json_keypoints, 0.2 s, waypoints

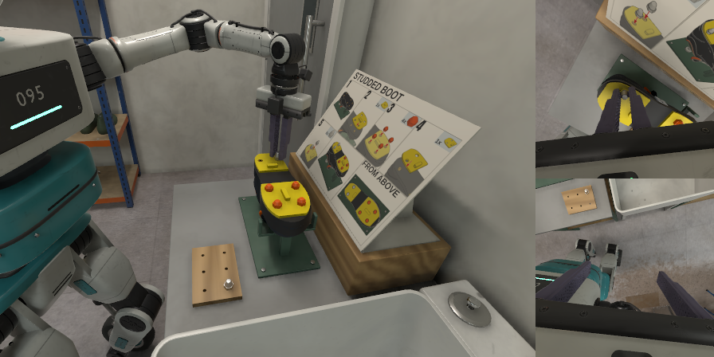R 235 -229 446, 0 0 -100, 0 -100 0, 128. L 518 295 180, 0 0 -100, 89 -45 0, 17. Base. Camera 549 -387 536, -7 84 -54, 99 12 6
{"right": {"points": [235.5, -229.2, 566.5, 235.5, -155.2, 446.5, 235.4, -303.2, 446.5]}, "left": {"points": [517.9, 295.2, 299.5, 534.3, 286.9, 179.5, 501.3, 303.5, 179.5]}, "base": [0.0, 0.0, 0.000]}

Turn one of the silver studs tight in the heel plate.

{"right": {"points": [236.3, -229.0, 566.4, 236.2, -155.0, 446.4, 236.2, -303.0, 446.4]}, "left": {"points": [518.2, 294.2, 299.0, 523.9, 286.0, 179.0, 512.3, 302.3, 179.0]}, "base": [-0.3, 0.0, 0.000]}
